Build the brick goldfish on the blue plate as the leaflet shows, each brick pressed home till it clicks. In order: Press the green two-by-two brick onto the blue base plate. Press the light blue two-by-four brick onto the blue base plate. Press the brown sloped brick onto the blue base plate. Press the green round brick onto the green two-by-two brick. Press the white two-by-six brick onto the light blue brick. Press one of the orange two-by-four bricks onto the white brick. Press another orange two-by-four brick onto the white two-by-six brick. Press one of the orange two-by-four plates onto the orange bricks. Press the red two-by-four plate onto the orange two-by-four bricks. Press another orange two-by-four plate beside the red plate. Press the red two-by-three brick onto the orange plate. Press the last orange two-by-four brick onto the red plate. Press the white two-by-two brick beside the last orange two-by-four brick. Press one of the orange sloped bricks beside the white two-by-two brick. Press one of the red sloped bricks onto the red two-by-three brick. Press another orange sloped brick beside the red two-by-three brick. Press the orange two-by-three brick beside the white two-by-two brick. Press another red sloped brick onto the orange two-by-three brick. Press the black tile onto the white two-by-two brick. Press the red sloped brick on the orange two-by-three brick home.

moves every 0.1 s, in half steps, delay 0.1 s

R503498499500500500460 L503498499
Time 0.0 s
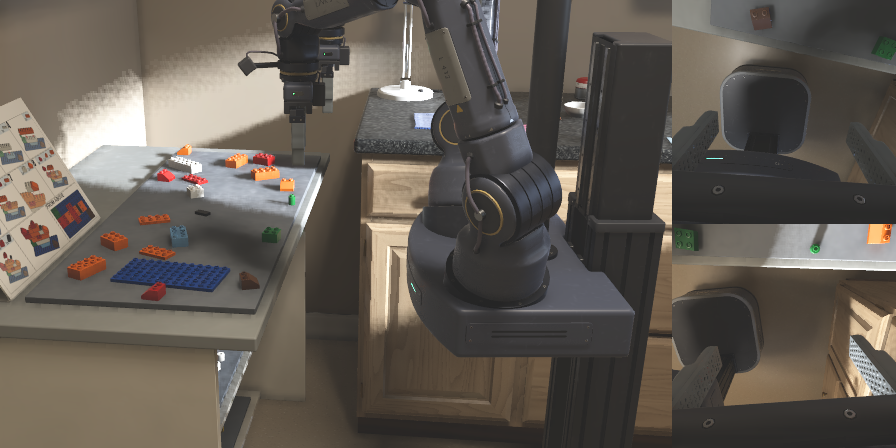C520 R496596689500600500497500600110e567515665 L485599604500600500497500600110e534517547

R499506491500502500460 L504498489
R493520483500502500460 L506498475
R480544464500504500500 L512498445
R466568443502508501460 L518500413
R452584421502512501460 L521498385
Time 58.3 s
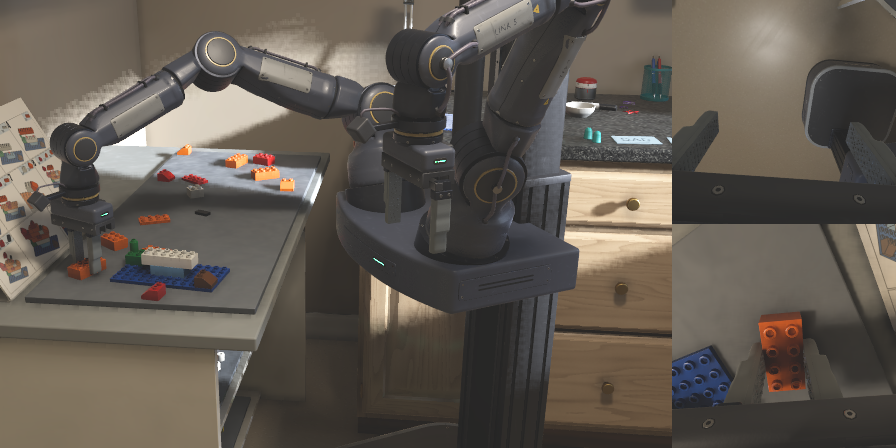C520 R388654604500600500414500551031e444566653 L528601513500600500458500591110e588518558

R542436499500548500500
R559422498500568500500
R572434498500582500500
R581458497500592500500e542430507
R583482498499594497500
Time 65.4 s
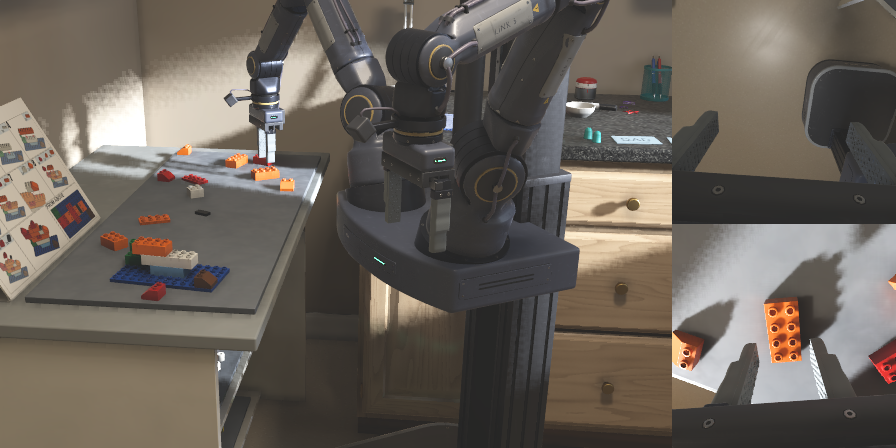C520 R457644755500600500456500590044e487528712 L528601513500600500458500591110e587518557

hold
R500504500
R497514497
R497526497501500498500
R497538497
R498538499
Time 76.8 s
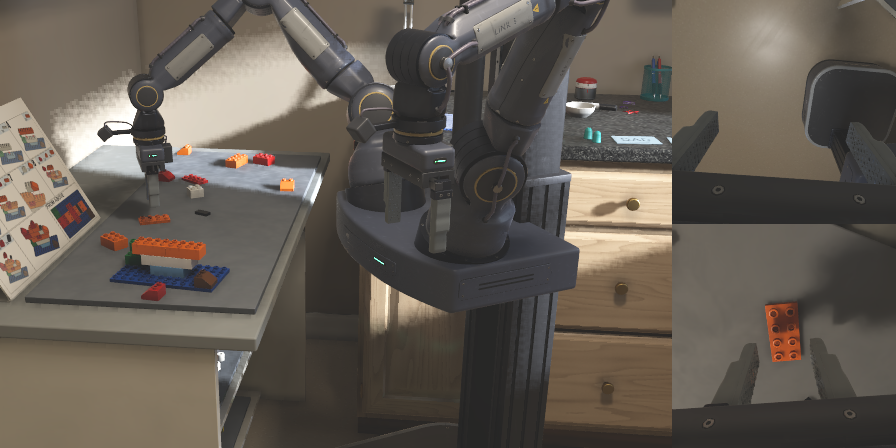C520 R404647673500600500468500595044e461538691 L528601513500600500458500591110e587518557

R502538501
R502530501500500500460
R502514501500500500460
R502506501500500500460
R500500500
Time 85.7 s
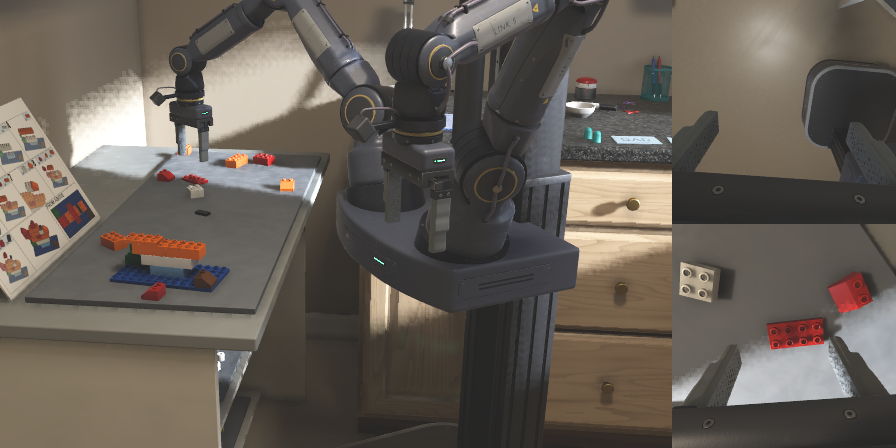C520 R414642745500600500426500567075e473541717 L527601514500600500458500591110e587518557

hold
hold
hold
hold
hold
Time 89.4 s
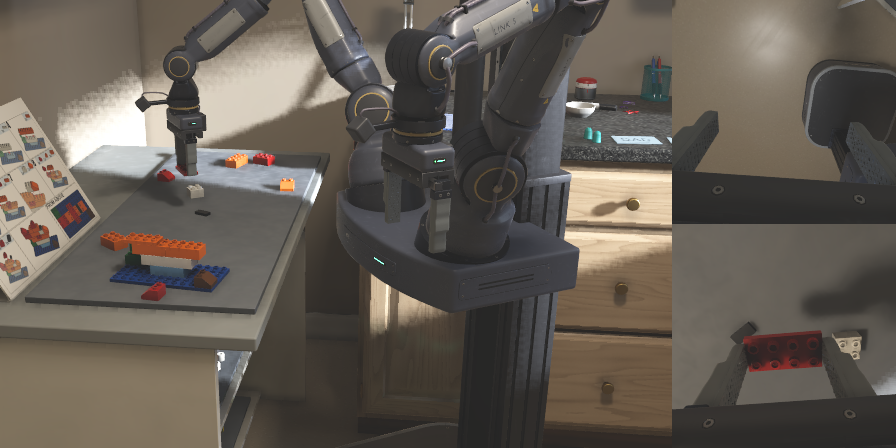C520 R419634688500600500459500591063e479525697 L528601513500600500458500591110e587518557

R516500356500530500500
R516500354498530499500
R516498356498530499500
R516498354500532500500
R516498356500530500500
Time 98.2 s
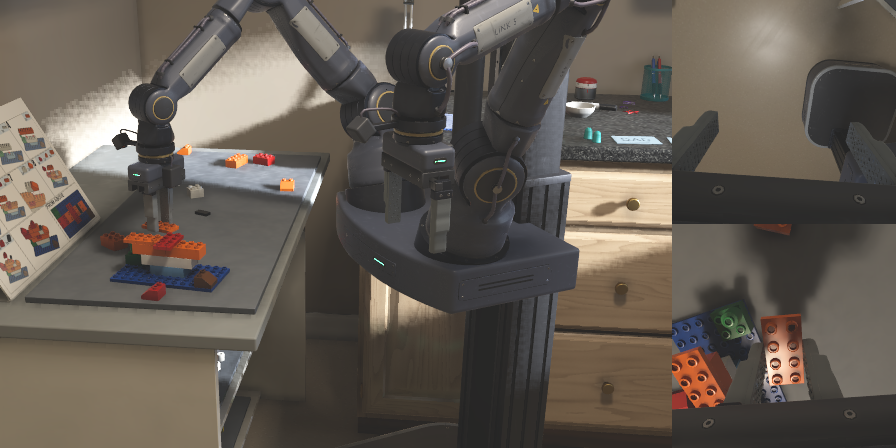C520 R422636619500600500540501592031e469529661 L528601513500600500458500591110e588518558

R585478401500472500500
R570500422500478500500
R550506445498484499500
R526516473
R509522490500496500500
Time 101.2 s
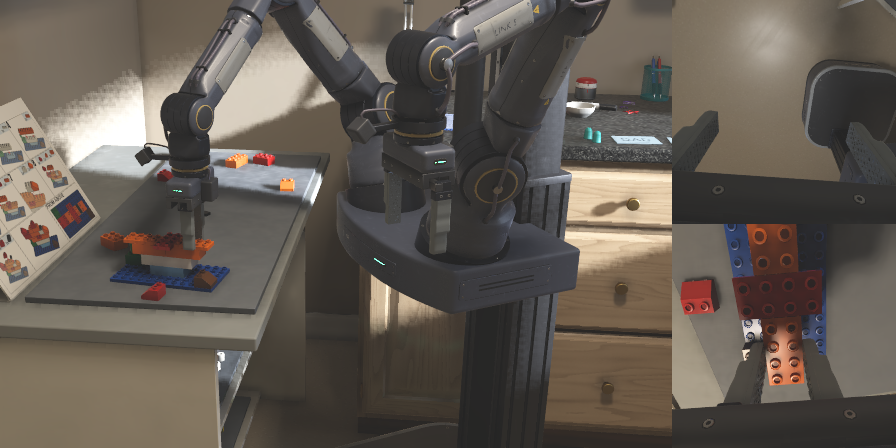C520 R439639598500600500521500598031e470531650 L528601513500600500458500591110e587518557

hold
hold
hold
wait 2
R501484503
R501470504500500500503
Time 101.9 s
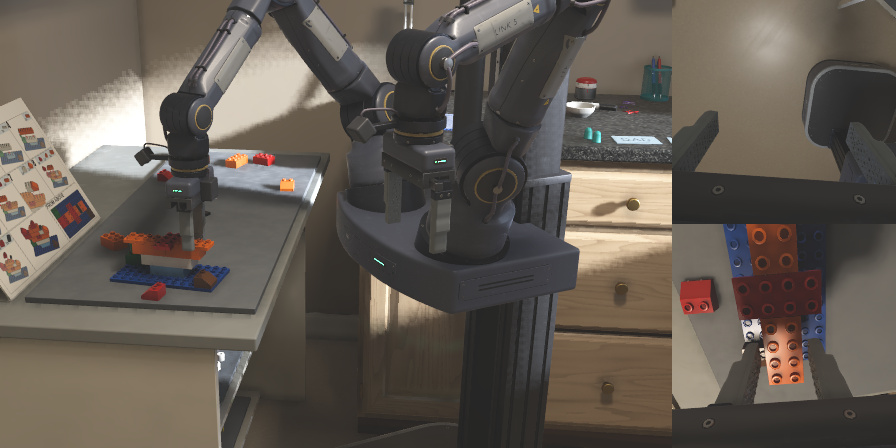C520 R439639598501600500521500598040e471530651 L528601513500600500458500591110e588518557

R501466515
R503472535
R507484570500504500500
R508494599500506500500
R510498625500506500500
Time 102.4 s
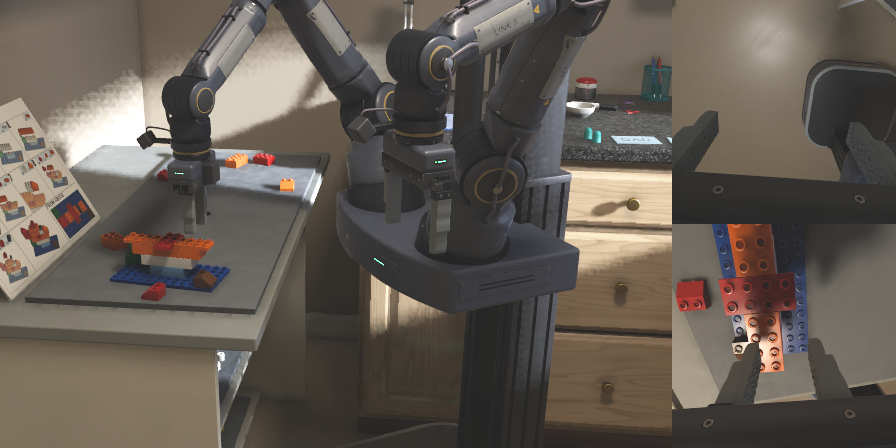C520 R439632608500600500523500597040e475525661 L528601513500600500458500591110e588518557

R512498637500506500500
R514498639500506500500
R514500639500508500500
R512500638500508500500
R512500638502506501500
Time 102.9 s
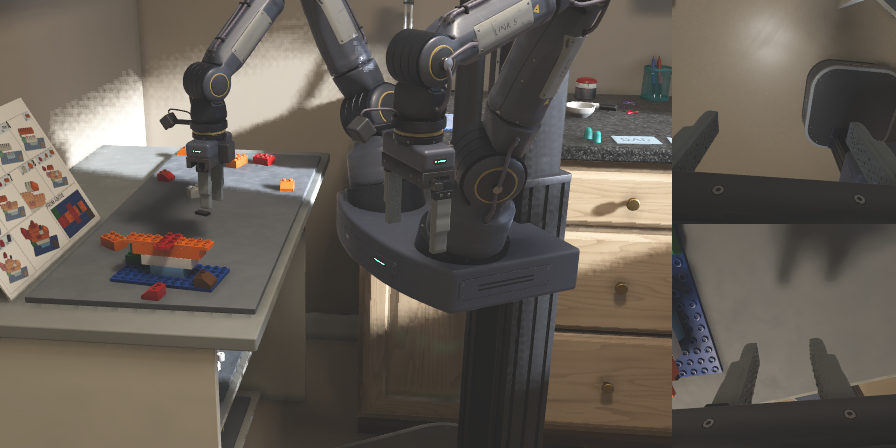C520 R442632643500600499529501596043e485519683 L528601513500600500458500591110e587518557

R514498639502506501500
R514498639501506498500
R512500638500508500500
R512500638502508501500
R513500641502506501500
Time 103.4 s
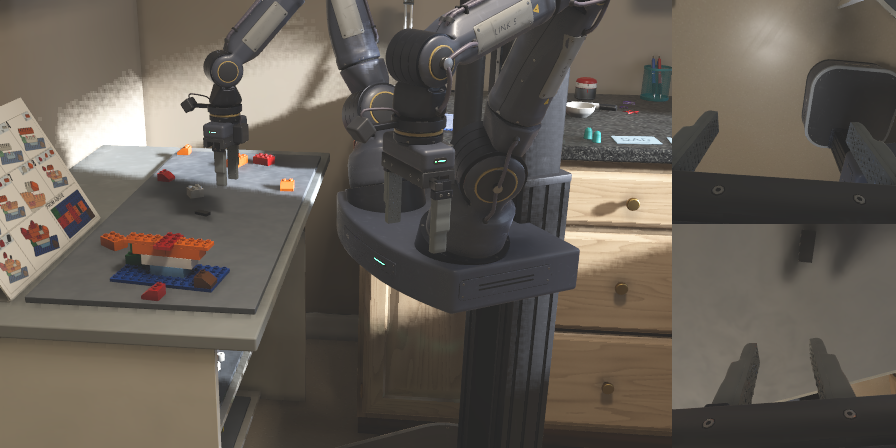C520 R445633679500600499534501594043e498517696 L528601513500600500458500591110e587518557

R512498638503506499500
R510498642502508501500
R511498640500508500500
R512500638500506500500
R512500638502506501500
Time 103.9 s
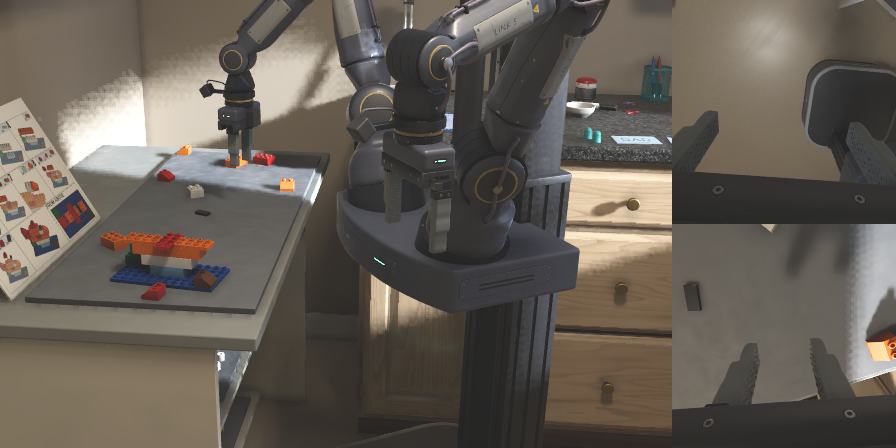C520 R448632714500600499540501592043e499518699 L528601513500600500458500591110e587518557

R513500641502506501500
R512500638502506501500
R512500638503506499500
R513500641502506501500
R513502641500506500500
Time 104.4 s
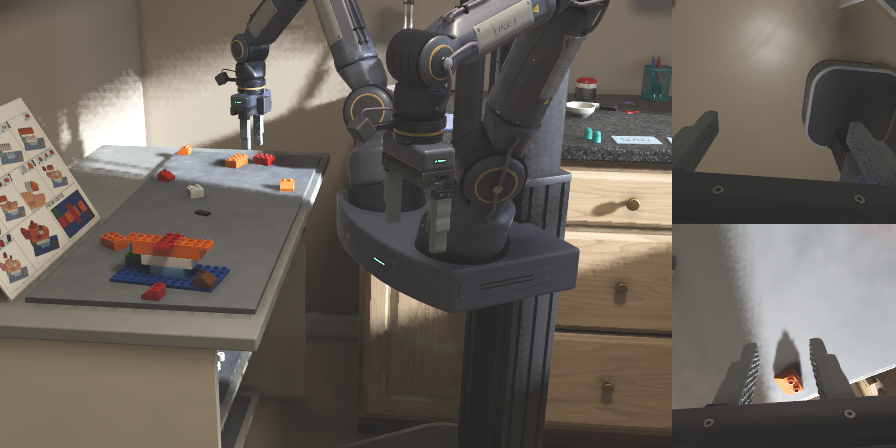C520 R450632750500600500545500589043e487525705 L528601513500600500458500591110e587518557

R512508637500508500500
R511528628
R510548611502506501500
R507554580
R505542550
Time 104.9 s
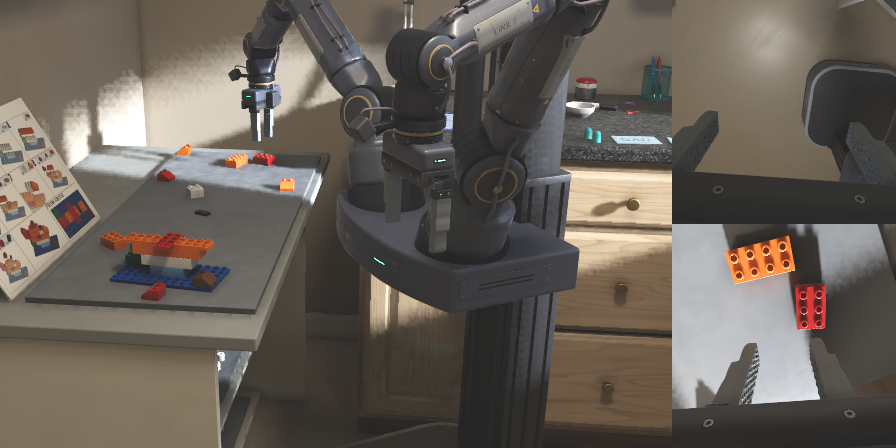C520 R453640783500600499550501586043e476542722 L528601513500600500458500591110e587518557

R501522521
R500506506
hold
hold
hold
hold
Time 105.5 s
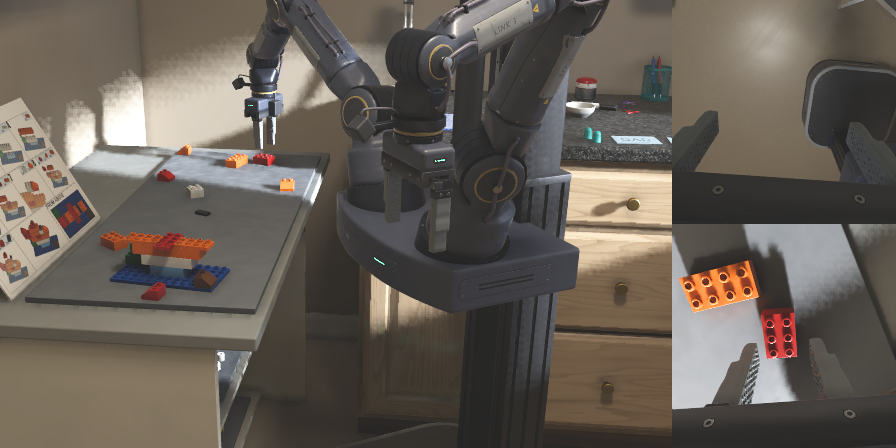C520 R453644788500600500550500586043e475545724 L528601513500600500458500591110e587518557

R501498496
hold
R501498496
hold
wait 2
R501508498500502500500
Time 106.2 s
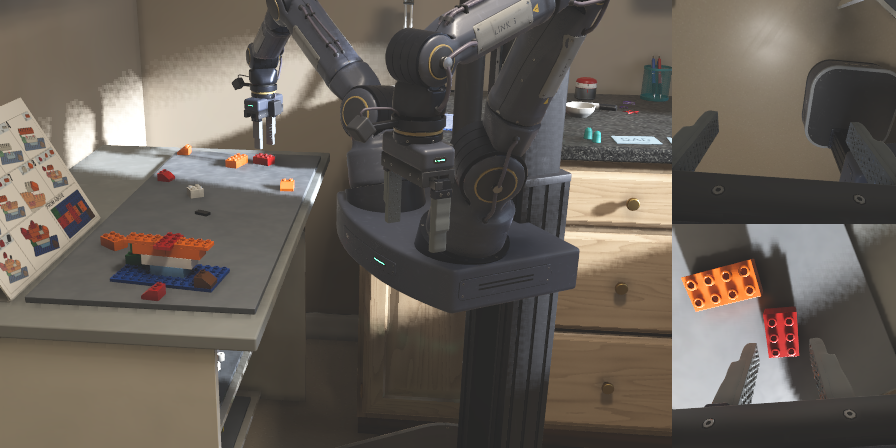C520 R453644787500600500550500586043e475545724 L528601513500600500458500591110e587518557

R499520497
R497532497
R498538499
R500534500
R503524499502500501460
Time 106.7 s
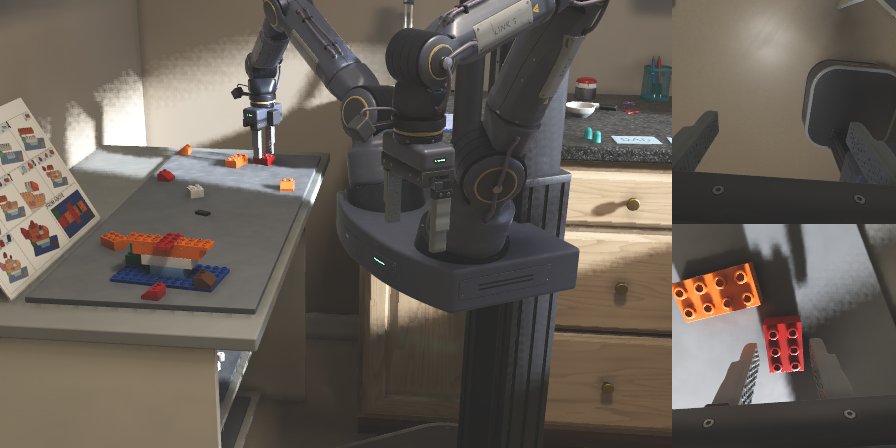C520 R452652787500600500551500586043e473549726 L528601513500600500458500591110e587518557

R503512499502500501460
R501504498500500500460
R500500500500500500463
hold
hold
hold
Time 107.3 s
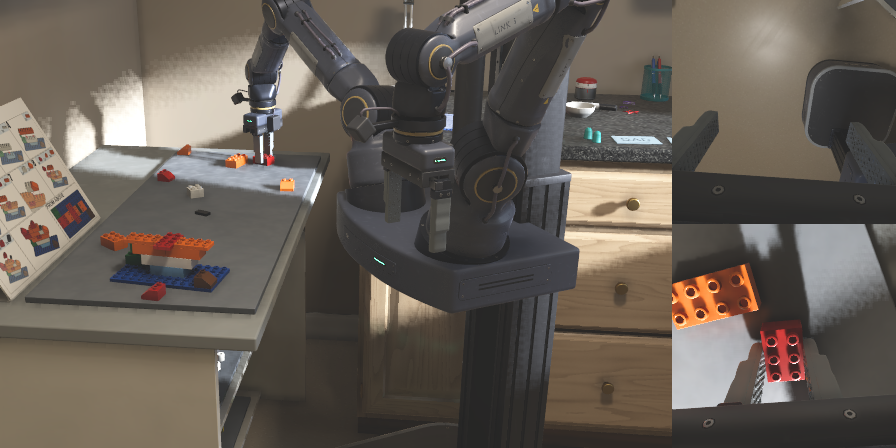C520 R452654787500600500551500586031e473550726 L528601513500600500458500591110e587518557

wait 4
R502500501
hold
hold
R499484485
R495464465500498500500
R485432430500496500500
R478412400500494500500
R471410375500494500500
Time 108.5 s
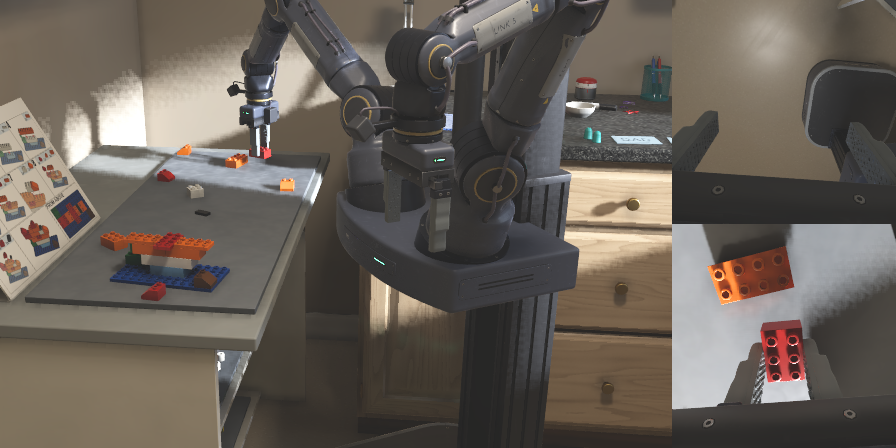C520 R449642774500600501549499587031e476537716 L528601514500600500458500591110e587518557

R471424364498494499500
R469454362498494499500
R468478359498494499500
R468494359498492499500
R469496362498492499500
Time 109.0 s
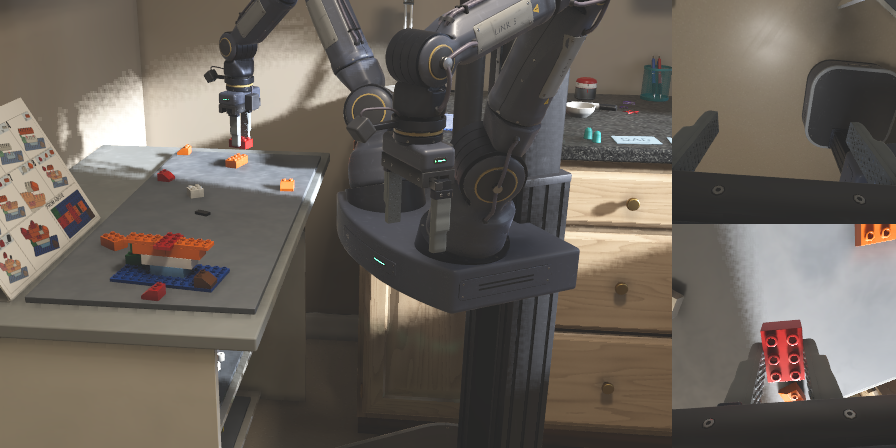C520 R441631739500600501544500590031e488522701 L528601513500600500458500591110e587518557

R469498357498492499500
R468498361500494500500
R469500364500494500500
R468500361499492502500
R469498364497492501500
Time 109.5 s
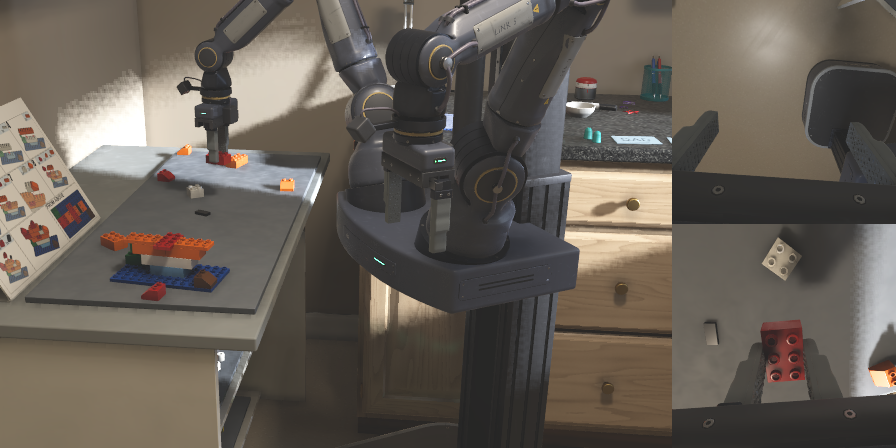C520 R433631703500600501538499592031e490519694 L528601513500600500458500591110e587518557

R468498361498492499500
R469498364498494499500
R469500364500494500500
R469500362500494500500
R468500359500492500500
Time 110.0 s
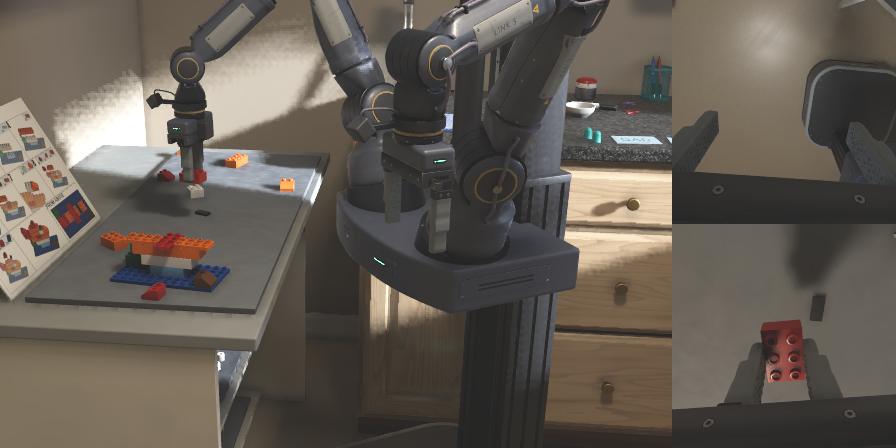C520 R424631667500600501532499595031e481521682 L528601513500600500458500591110e587518557

R467498363497492501500
R468498359497492501500
R468498365497494501500e459526432
R468498361500494500500e458534428
R468500365500494500500e462538424
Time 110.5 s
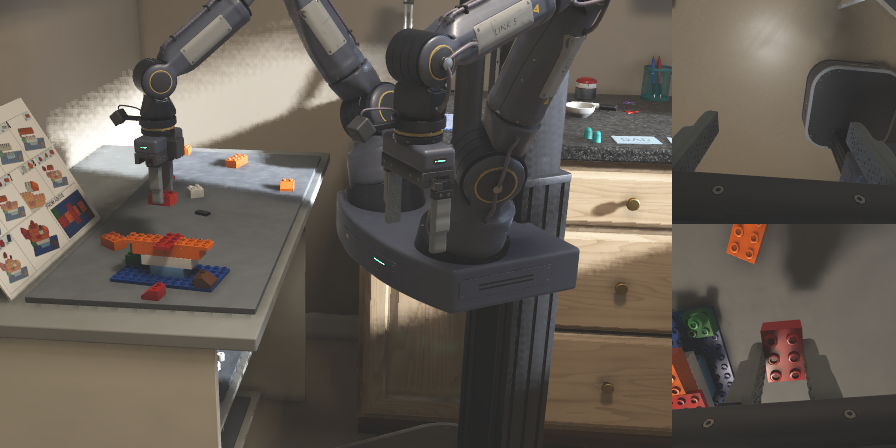C520 R416631631500600500526500596031e470527664 L528601513500600500458500591110e587518557

R469500368499492502500e467542420
R476498393497494501500e477538434
R481500416497496501500
R490506455
R494512479
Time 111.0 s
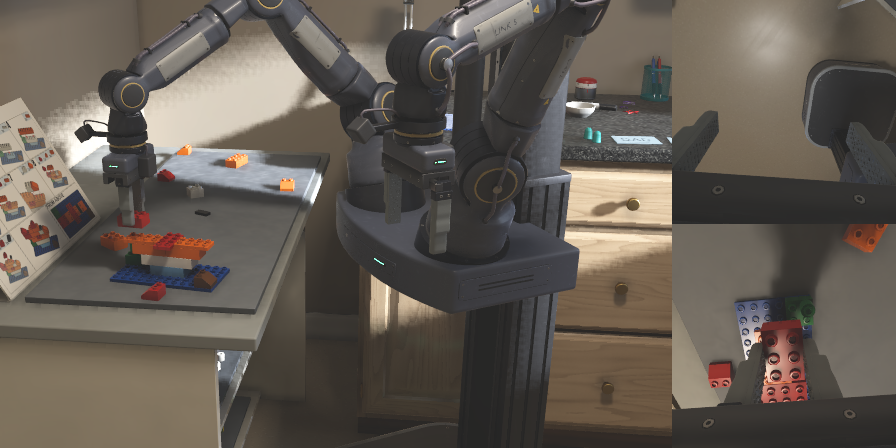C520 R410632605500600500522500597031e465536648 L528601513500600500458500591110e588518558

R499510497
hold
R501500503500498500500
hold
hold
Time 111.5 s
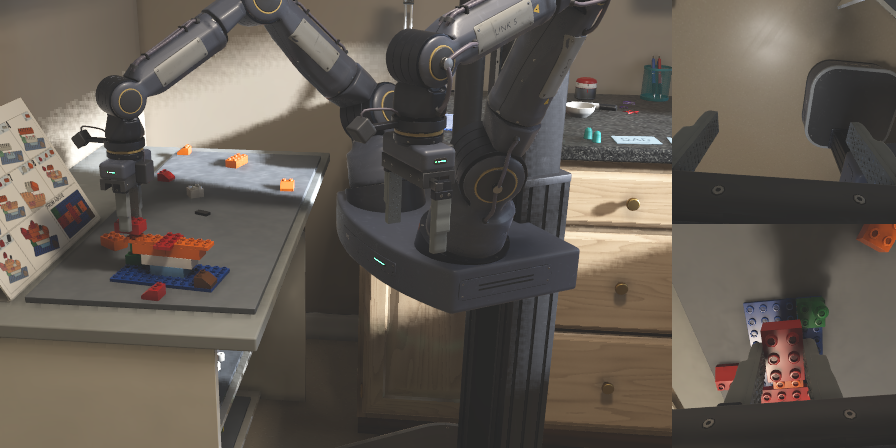C520 R410633605500600500521500598031e464537647 L528601513500600500458500591110e588518558

R501498503
hold
hold
R501498504
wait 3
R502504501
R503508499
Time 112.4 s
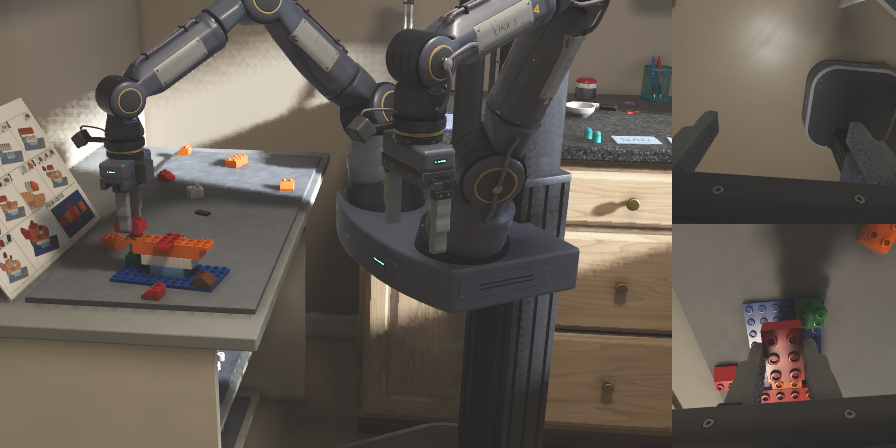C520 R409633605500600500521500598031e464537648 L528601513500600500458500591110e588518557

R502510501
R502508501
R501504503
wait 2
R501508503
R503514503
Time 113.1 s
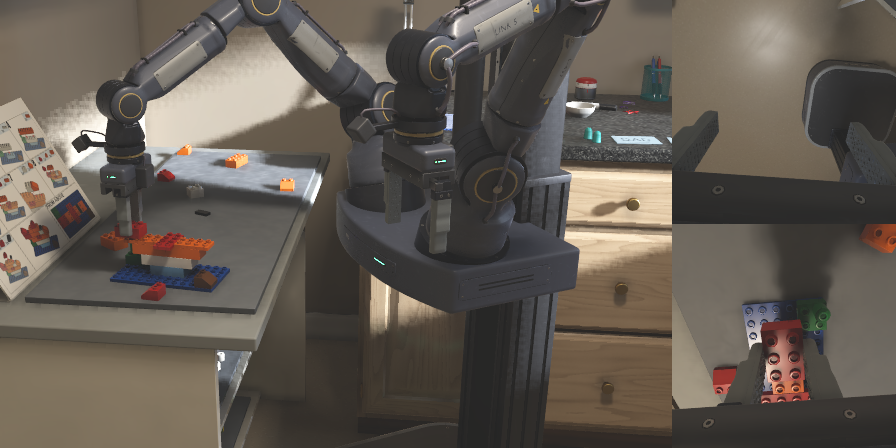C520 R410635605500600500521500598031e463538647 L528601513500600500458500591110e588518557

R503514503
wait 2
R501504503
R501500503502502501510
R501498503
R501498503500500500500
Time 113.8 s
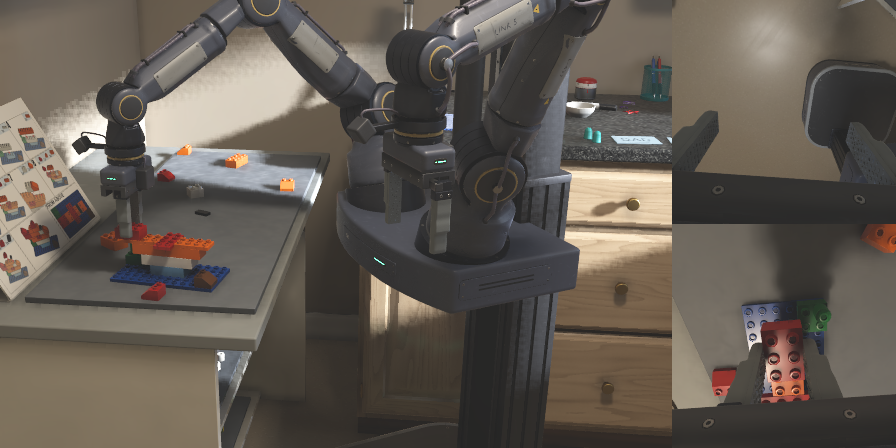C520 R410636605500600500522500598031e463538647 L528601513500600500458500591110e587518557

hold
hold
hold
hold
hold
R502484501
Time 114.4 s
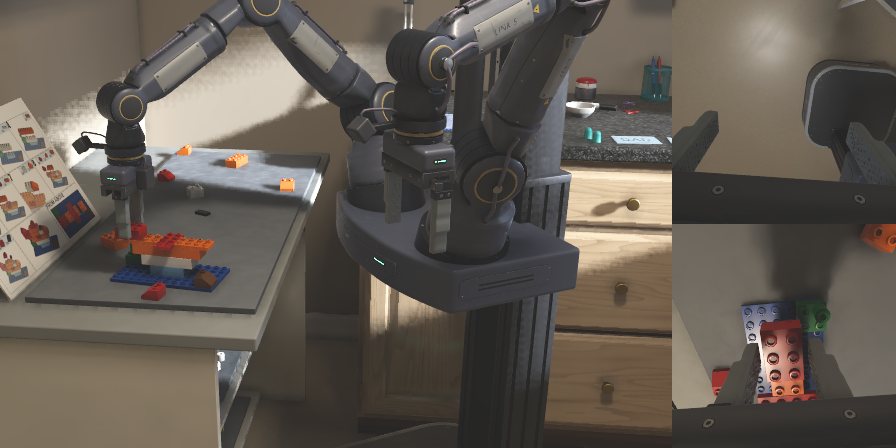C520 R410636605500600500522500598041e463538647 L528601513500600500458500591110e588518558

R501466503500500500503
R501444504
R502432513500498500500
R507446538500492500500
R512468567500484500500
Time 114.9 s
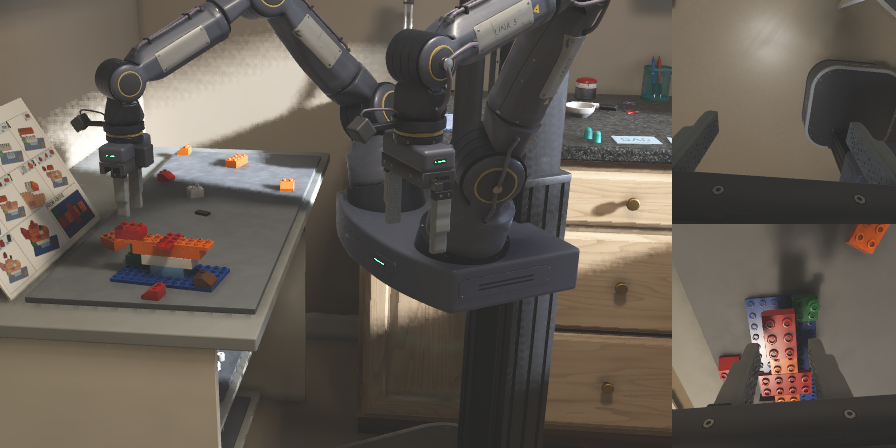C520 R410623608499600500520500598044e467533651 L528601513500600500458500591110e588518558

R516490600500478500500
R519496622500474500500
R521498635501470498500
R522498640501468498500
R520500637500470500500
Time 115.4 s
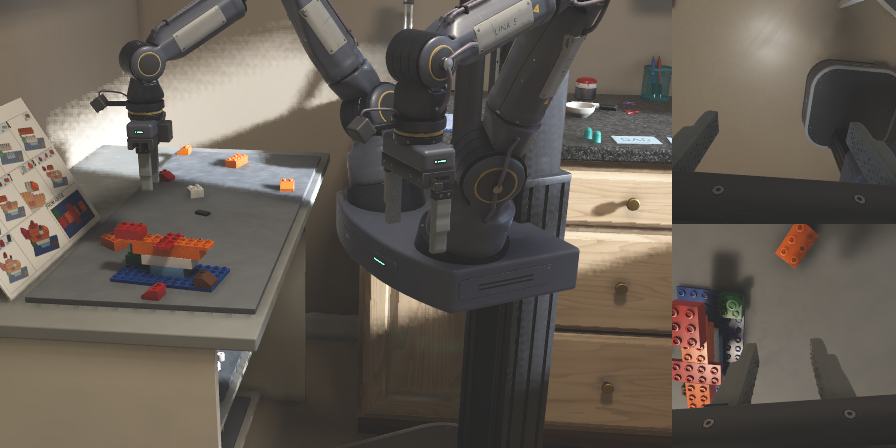C520 R414622638500600500496500600044e474524672 L528601513500600500458500591110e587518557

R520500637500470500500
R522498638500468500500
R521498635500470500500
R522498638503470499500
R523500636503470499500
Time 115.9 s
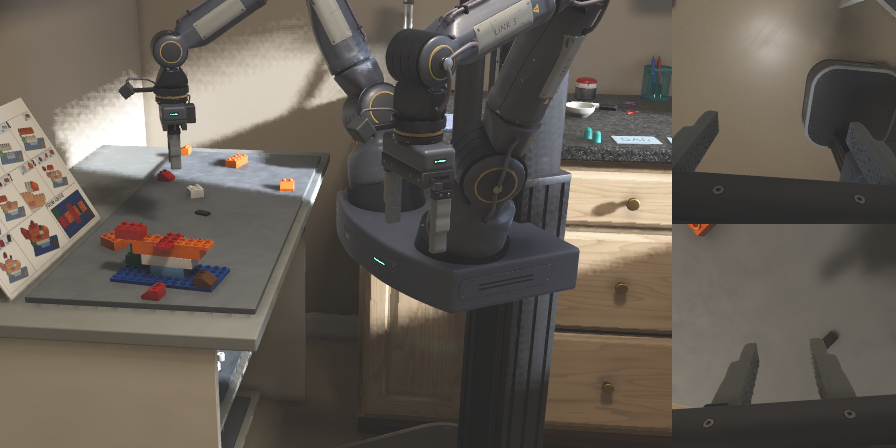C520 R419622673500600500469500595044e483521689 L528601513500600500458500591110e587518557

R523500636500468500500
R522498640500468500500
R520498637500468500500
R520498637502468501500
R521500635502470501500
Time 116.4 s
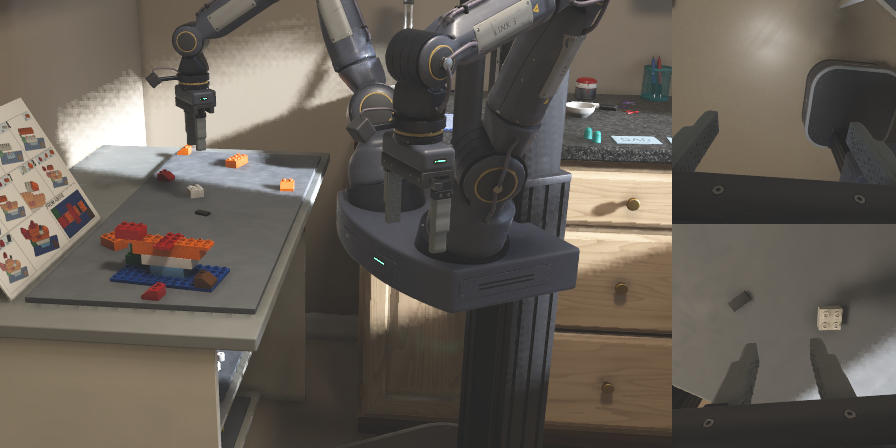C520 R425622708500600499444500583044e489521698 L528601513500600500458500591110e587518557

R520498637500470500500
R522498638500468500500
R522500638500468500500
R522502638502468501500
R521508635502468501500
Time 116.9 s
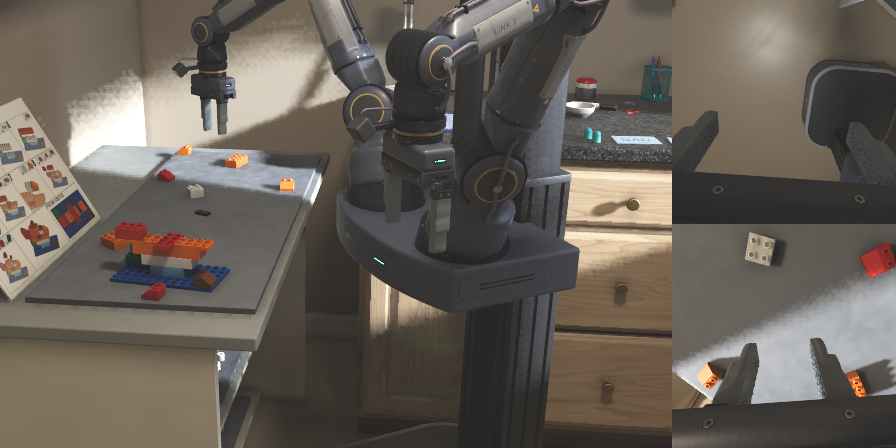C520 R430622743500600499424501565044e486525705 L528601513500600500458500591110e587518557

R522530640502468501500
R520556633500470500500
R520580626500470500500
R518588613502474501500
R514572580502482501500
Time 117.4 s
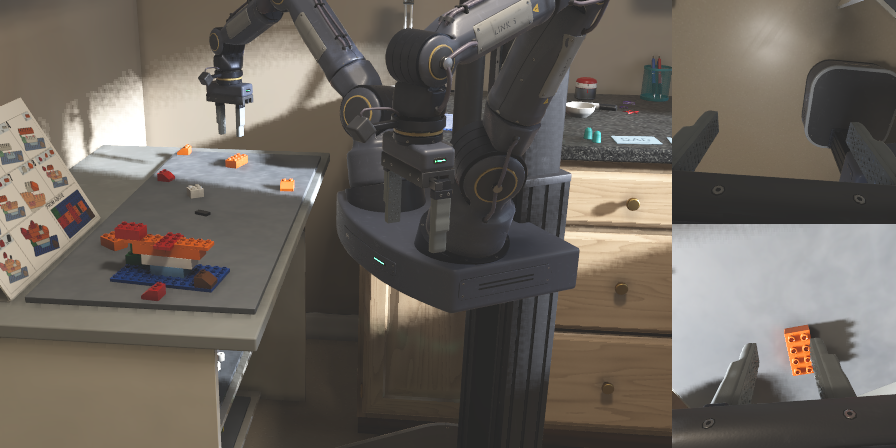C520 R434637776501600499410501543044e476542721 L528601514500600500458500591110e587518557

R509550551502488501500
R502522520
hold
R501498498
hold
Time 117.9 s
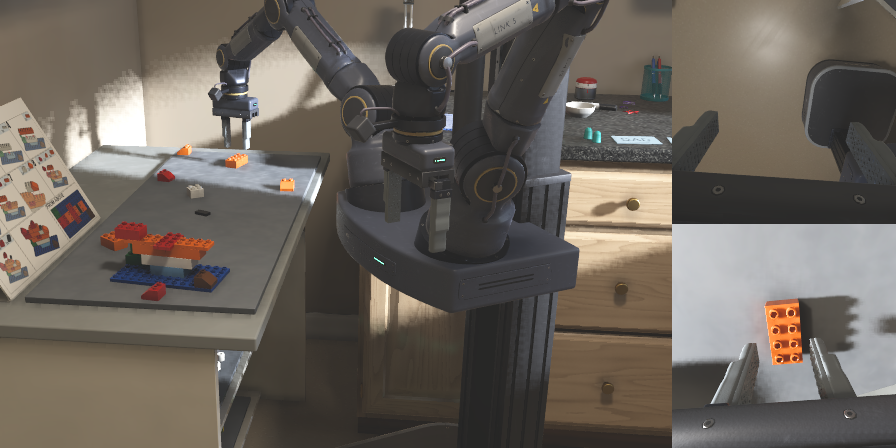C520 R435644783500600500408500538044e474549726 L528601513500600500458500591110e587518557

hold
R501508498499498502500
R499518496
R501532496
R501538498
R500534500
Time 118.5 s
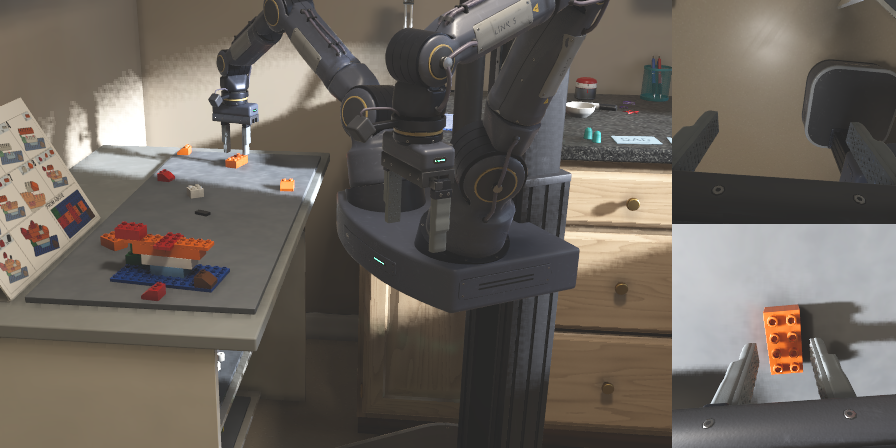C520 R435650783500600499407500537044e474551728 L528601513500600500458500591110e587518557

R500524500502500501460
R503512499502500501460
R503506499500500500460
hold
R503498499500500500468
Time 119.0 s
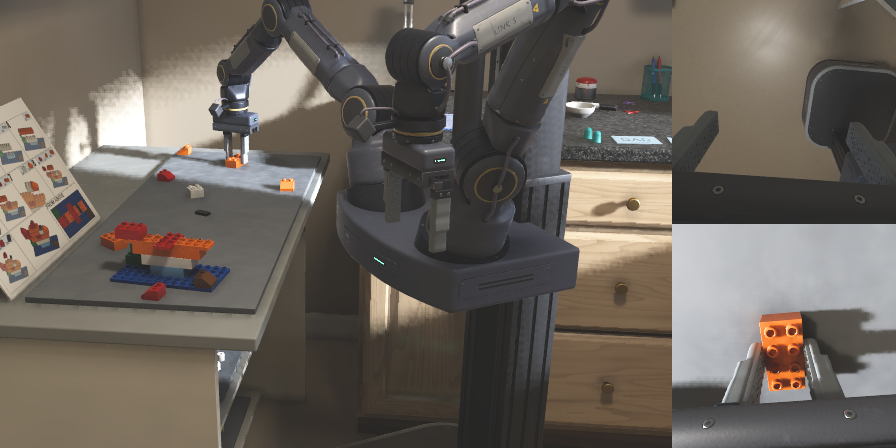C520 R435654783500600500407500537031e473553729 L528601513500600500458500591110e587518557

R503498499
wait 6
R501498498
R501498496
hold
R501498498
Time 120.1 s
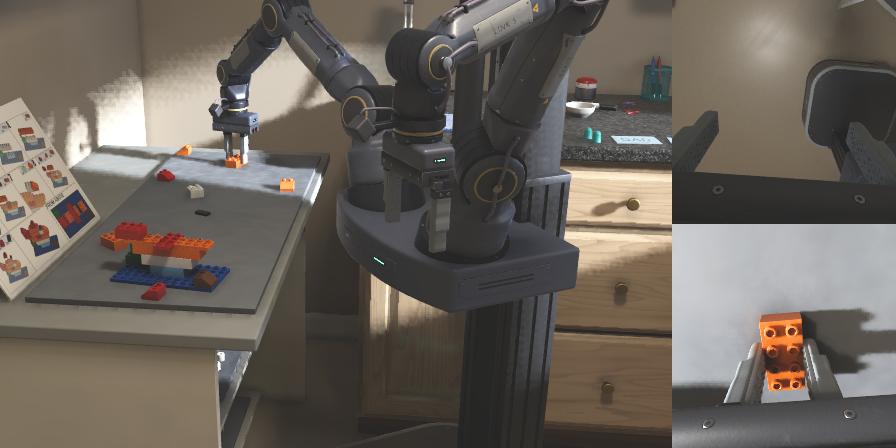C520 R435654783500600500407500537031e473553728 L528601513500600500458500591110e587518557

hold
R501496496
R501482484500502500500
R499462464500508500500
R496434429500516500500
R496412398500522500500
R494398372500528500500
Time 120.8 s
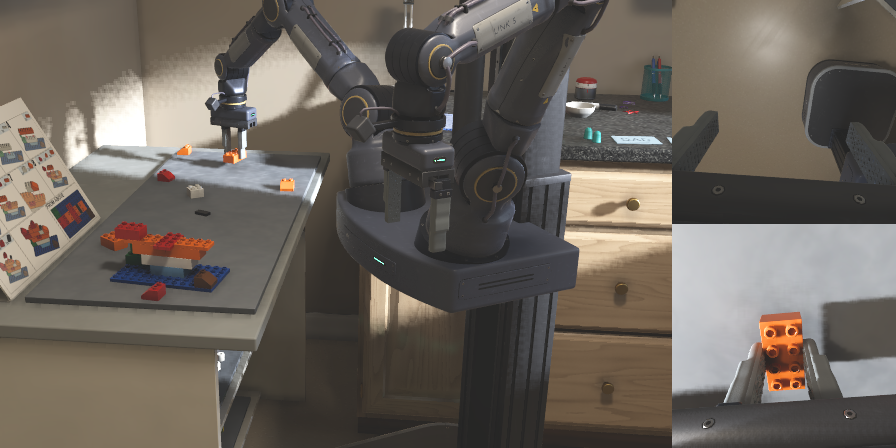C520 R434645772500600500410500544031e476540719 L528601514500600500458500591110e587518557

R493406359500532500500
R493432355498532499500
R495460355499532497500
R493484359499532497500
R492494358498532499500
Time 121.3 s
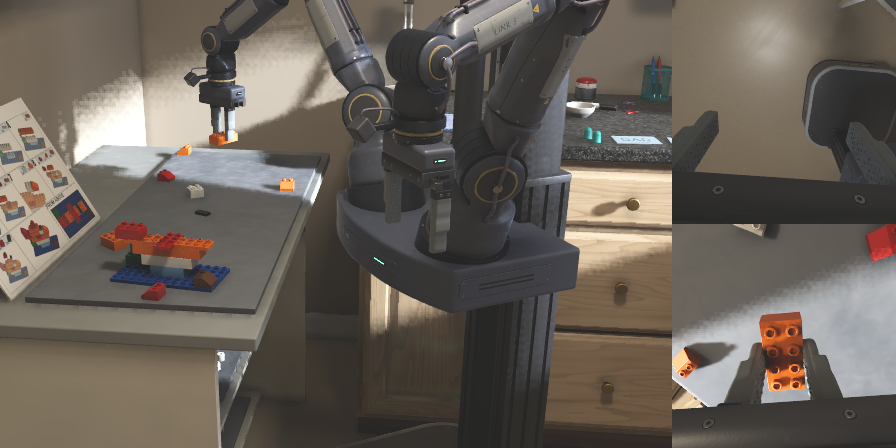C520 R432627736500600501426499567031e488523702 L528601513500600500458500591110e587518557

R492500356498532499500
R492498358500532500500
R490498356500532500500
R493498355498532499500
R493500359498532499500
